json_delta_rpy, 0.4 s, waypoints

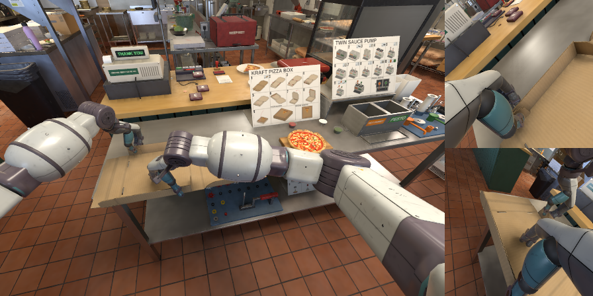R 648 108 27, -3 -5 -100, 72 69 -6, 119, tips 21 -14 152, 30 130 154, 5 130 154. L 876 252 34, -13 5 -99, -94 31 14, 8, tips 23 -50 148, 29 -76 152, 6 -80 151. Base. Head -11 42. Camera 184 -16 611, 72 -15 -67, -20 -98 0

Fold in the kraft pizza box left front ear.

{"right": {"position": {"x": -3.2, "y": -3.3, "z": -15.3}, "rotation": {"roll": -2.3, "pitch": 3.5, "yaw": 0.3}, "grip": 0.92, "thumb": {"thumb_x": -0.5, "thumb_y": 1.9, "thumb_z": -0.1}, "index": {"index_x": 0.0, "index_y": -0.4, "index_z": -0.1}, "middle": {"middle_x": 0.6, "middle_y": -9.2, "middle_z": 2.8}}, "left": {"position": {"x": 4.2, "y": -4.7, "z": 0.1}, "rotation": {"roll": -0.2, "pitch": 0.1, "yaw": -0.8}, "grip": 0.00, "thumb": {"thumb_x": 0.9, "thumb_y": -12.3, "thumb_z": -4.0}, "index": {"index_x": -0.1, "index_y": 13.5, "index_z": -3.9}, "middle": {"middle_x": 0.0, "middle_y": 7.0, "middle_z": -1.0}}, "base": {"forward": 0.0, "left": 0.1, "turn_left": 0.0}}
